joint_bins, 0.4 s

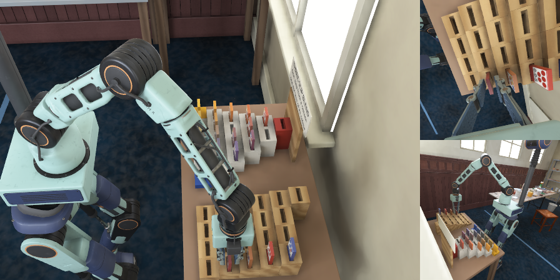R joints 21 42 -13 99 14 40 -131, 471 -259 79, 0 0 -100, 100 0 0, 26. Torso joints 389. Base. Camera 383 -730 1153, 4 63 -78, 100 -7 0

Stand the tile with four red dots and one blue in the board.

128 128 128 128 128 128 128 0 128 128 128 128
